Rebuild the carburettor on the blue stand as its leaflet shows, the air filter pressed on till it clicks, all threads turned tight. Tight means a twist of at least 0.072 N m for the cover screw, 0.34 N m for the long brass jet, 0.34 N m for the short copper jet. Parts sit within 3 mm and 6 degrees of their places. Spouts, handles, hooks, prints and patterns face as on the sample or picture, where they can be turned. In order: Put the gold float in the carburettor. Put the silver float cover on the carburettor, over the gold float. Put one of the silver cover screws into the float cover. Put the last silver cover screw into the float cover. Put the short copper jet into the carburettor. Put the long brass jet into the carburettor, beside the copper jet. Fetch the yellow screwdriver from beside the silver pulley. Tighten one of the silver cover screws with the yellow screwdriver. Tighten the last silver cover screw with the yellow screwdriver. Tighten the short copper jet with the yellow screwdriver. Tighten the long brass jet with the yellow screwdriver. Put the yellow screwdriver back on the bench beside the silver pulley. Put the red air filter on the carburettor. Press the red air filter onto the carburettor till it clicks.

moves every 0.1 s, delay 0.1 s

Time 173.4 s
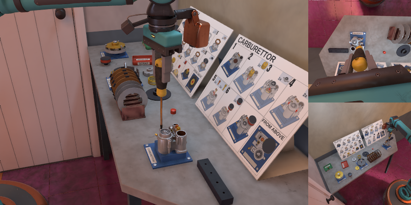C530 R503585427500600500460500592033

R500502500501563500500
R500502500500556500500
R500502500500547500500
R500502500500541500500
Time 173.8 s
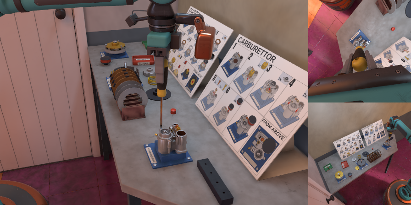C530 R504585427500600500533500594033

R500502500500536500500
R500502500500532500500
R499502500500525499500
R499502500500518499500
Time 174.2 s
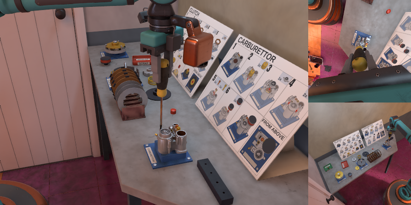C530 R504585427500600500570500571033

R499502500500513499500
R500502500500512500500
R500502500500511500500
R500502500500511500500
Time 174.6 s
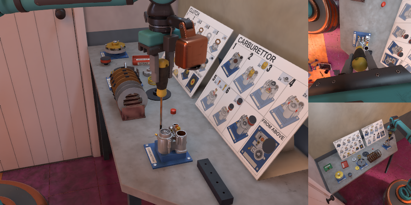C530 R504585427500600500582500557033

R499502500500511499500
R499502500500511499500
R499499500500500500500
hold
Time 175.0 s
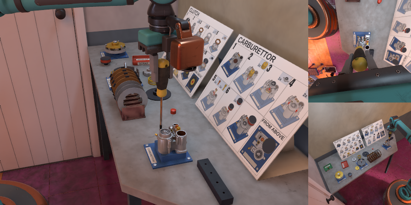C530 R504585426500600500588500547033

hold
hold
hold
R499498500
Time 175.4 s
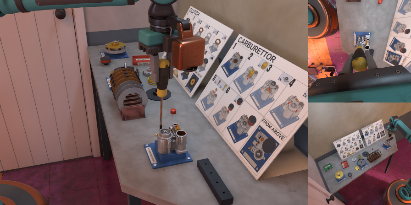C530 R504585426500600500587500550033

R499496500
R499493500500499500500
R498490500500492499500
R500488501500485499500
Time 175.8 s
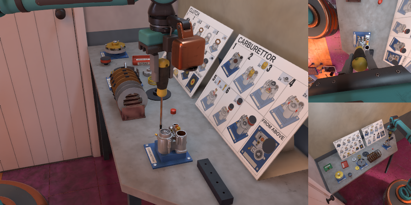C530 R504585426500600500587500550033

R510490504500479500500
R522493507500477500500
R532498509500476500500
R533500509500474500500
